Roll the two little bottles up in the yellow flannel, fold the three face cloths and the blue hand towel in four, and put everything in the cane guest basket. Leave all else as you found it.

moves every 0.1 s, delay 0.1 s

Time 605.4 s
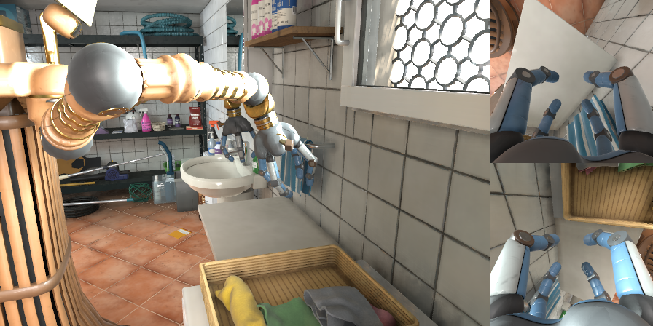C514 R533572484540591511420530551072t500455679i545500679m500546679r454500679e449503389 L497586622518598504494497600071t500546679i546500679m500454679r454500679e401513682

R499481541501500499500e528496526 L509474491498489496500
R500481541e527492529 L510474490498489496500
R500480542500499499500e531505529 L510474490498488496500
R500481541e531507530 L511474491499488495500
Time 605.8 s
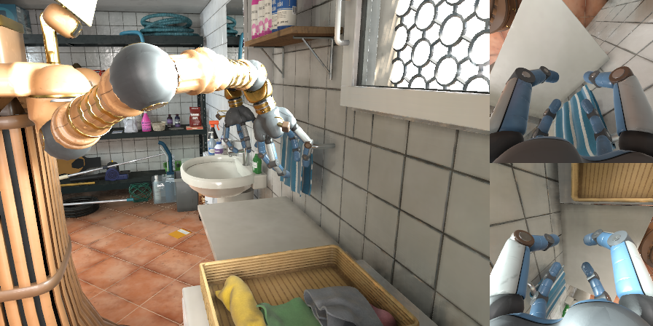C514 R534564503541590511420530551072t500455679i545500679m500546679r454500679e461502400 L502575618523597505476501597071t500546679i546500679m500454679r454500679e403507679

R500483539e526497532 L512475490499488495500
R500483539e522490533 L512476489498488496500
R501484538e523497534 L512478490498488496500
R502485538500500499500e526510533 L512479490498488495500
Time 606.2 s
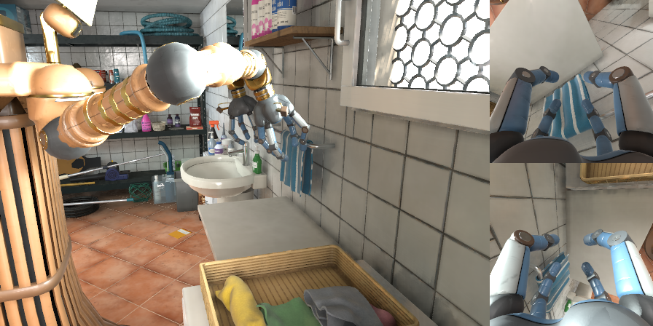C514 R534557518541590511420530551072t500455679i545500679m500546679r454500679e468500410 L507565614527596507461505592071t500546679i546500679m500454679r454500679e406502675

R503487537e524510533 L513481490497488495500e513503492
R504489535e519501534 L514482490496488495500e516513494
R505489534e515496534 L515484490496487494500e515509492
R505489534e513495534 L515484490496487494500
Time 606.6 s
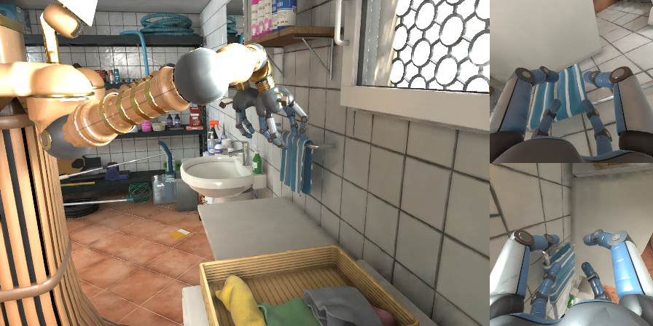C514 R537552536541590511420531551072t500455679i545500679m500546679r454500679e479500428 L515556609534594508442514580071t500546679i546500679m500454679r454500679e412502671

R505490533e512495534 L516484488496487494500
R505490533501500499500 L517484488496487494500
R507491532 L518485488496487494500
R508492530e513508533 L519487489496487494500
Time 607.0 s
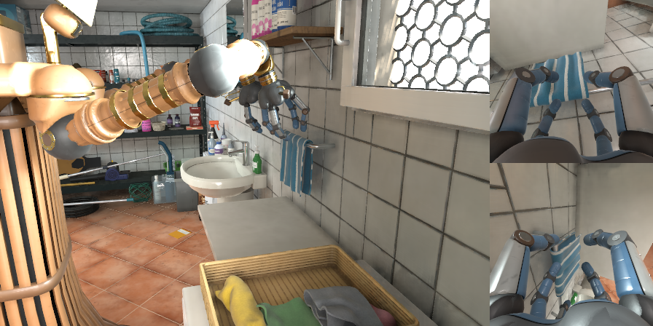C514 R540548549542590511420530551072t500455679i545500679m500546679r454500679e483498439 L522551605539592509430522568071t500546679i546500679m500454679r454500679e416500667

R507494526e514516531 L517489490496489495500e517507488
R505496522e510513526 L514491491497491496500e518516490
R504496516 L510494494498493497500e514513492
R502496510 L506496496499495497500
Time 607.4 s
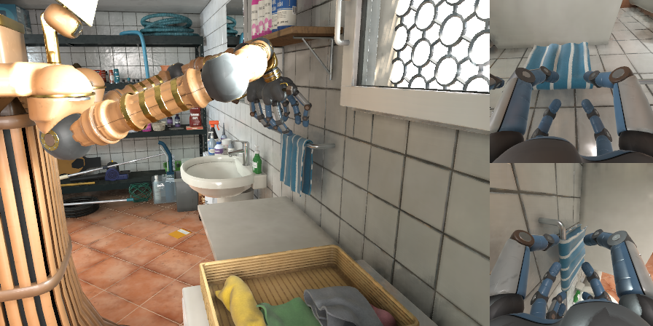C514 R544546560541590511420530551072t500455679i545500679m500546679r454500679e487502453 L531546601543590511421531553071t500546679i546500679m500454679r454500679e423502661

R499497504 L502497497
hold
R499499500
hold
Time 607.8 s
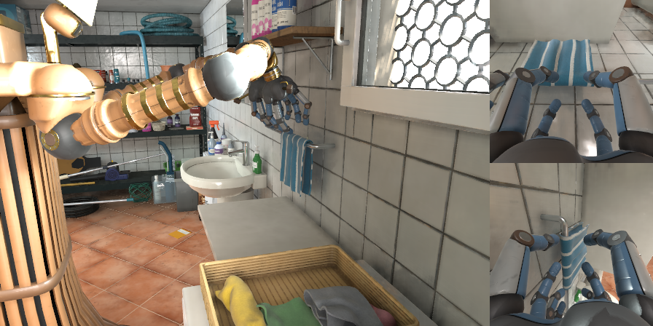C514 R544545562542590511420531551072t500455679i545500679m500546679r454500679e488501454 L532546600544589512421532552071t500546679i546500679m500454679r454500679e424502660

hold
hold
R499499499
R499499498
hold
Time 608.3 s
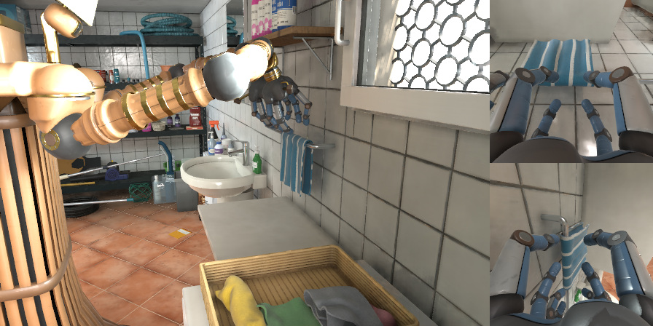C514 R544546562542590511420531551072t500455679i545500679m500546679r454500679e488502454 L532546600544589512421532552071t500546679i546500679m500454679r454500679e424502660

hold
hold
R501500503500500501500 L502500503499500501500
R505501505499500502500 L506501506499500502500
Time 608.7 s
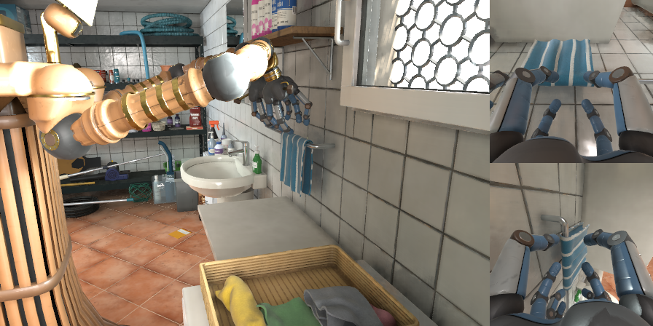C514 R544546562541590512420530551072t500455679i545500679m500546679r454500679e488502455 L532546601544589512421532552071t500546679i546500679m500454679r454500679e424502660

R509503508499500503500 L510502510499500503500
R511504510499500504500 L512503512499500504500
R511505510499500505500 L512504512499500505500
R509506510498500505500 L511505511499500505500
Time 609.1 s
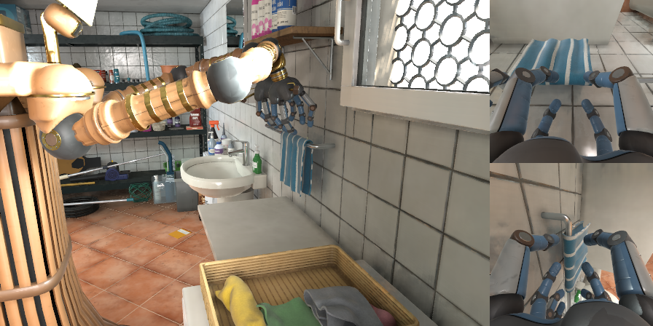C514 R549548566535593510418526551072t500455679i545500679m500546679r454500679e490504463 L537548606538592510419528551071t500546679i546500679m500454679r454500679e427505657

R507507508498500504500 L509507509499500504500e510505490
R505507506499500503500 L507508508499499504500
R503508505500500503500 L505508506499500503500
R502509505499500503500 L504510505499500503500
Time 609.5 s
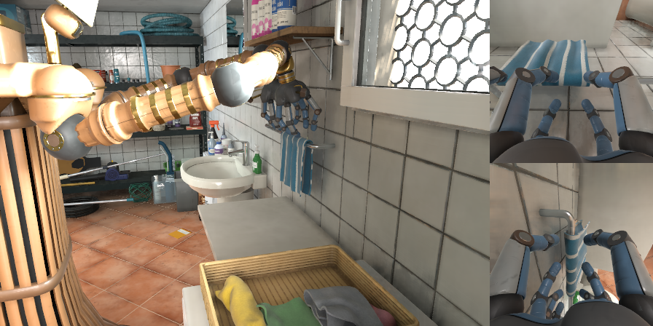C514 R552552569529595508416521550072t500455679i545500679m500546679r454500679e491507469 L541551609531595508417523551071t500546679i546500679m500454679r454500679e430507655

R502510504499500503500 L503510505500500503500
R502510503499500503500e502506513 L503509503500500503500
R501509501499500503500e501505510 L502509501499500503500
R501508500 L502508500
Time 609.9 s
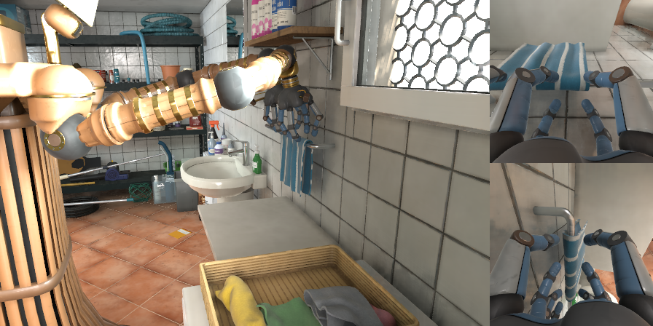C514 R553556571525597506415518550072t500455679i545500679m500546679r454500679e491509473 L543556611527596507416520551071t500546679i546500679m500454679r454500679e432509653

R501508499500500501500 L501508500500500501500
R501507499500500501500 L500507500500500501500
R500506500500500501500 L500506500500500501500
R499505500500500501500 L500505500500500501500
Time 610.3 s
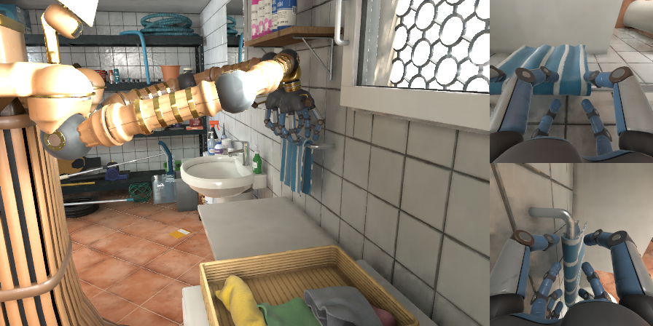C514 R554560571522597506415516550072t500455679i545500679m500546679r454500679e492511474 L544560611524597506416518551071t500546679i546500679m500454679r454500679e434512652

R499503500 L499503500
R499501499 L499501499
R498500499 L498500499
hold
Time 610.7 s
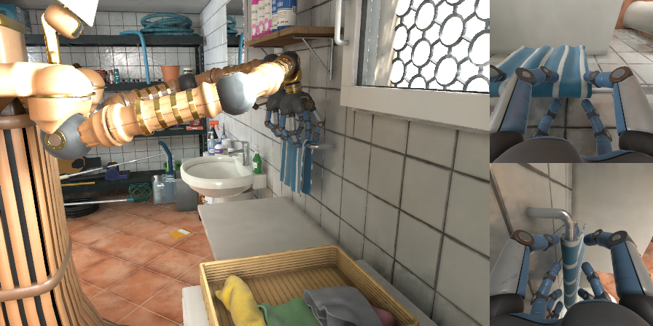C514 R554561571522597506415516550072t500455679i545500679m500546679r454500679e492512474 L544561611524597506416517551071t500546679i546500679m500454679r454500679e434512652

hold
hold
R500500500t500506500i495500500m500495500r505500500 L500500500t500495500i495500500m500505500r506500500
R501500500 L501501500
R501500500t500506500i495500500m500495500r505500500 L500502500t500495500m500505500r506500500
